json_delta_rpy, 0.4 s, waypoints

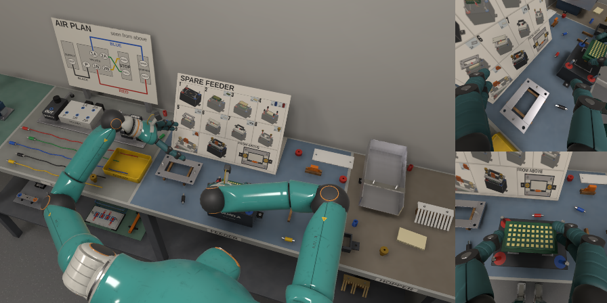R 464 58 993, 70 3 -71, 11 -99 8, 81, tips 0 -53 145, 12 42 146, -12 49 147. L 548 288 1042, 44 -62 -65, -81 -59 0, 126, tips 0 75 145, 12 -74 147, -12 -74 147. Base. Camera -217 -205 2054, 59 24 -77, 34 -94 -3

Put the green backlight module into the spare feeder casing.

{"right": {"position": {"x": 0.2, "y": -0.6, "z": -20.2}, "rotation": {"roll": 0.2, "pitch": 0.0, "yaw": 0.1}, "grip": 0.53, "thumb": {"thumb_x": 0.0, "thumb_y": 6.8, "thumb_z": 0.5}, "index": {"index_x": 0.0, "index_y": -1.0, "index_z": 0.0}, "middle": {"middle_x": 0.0, "middle_y": -9.1, "middle_z": 0.0}}, "left": {"position": {"x": 0.0, "y": -0.4, "z": 0.3}}, "base": {"forward": 0.2, "left": 0.1, "turn_left": 0.0}}
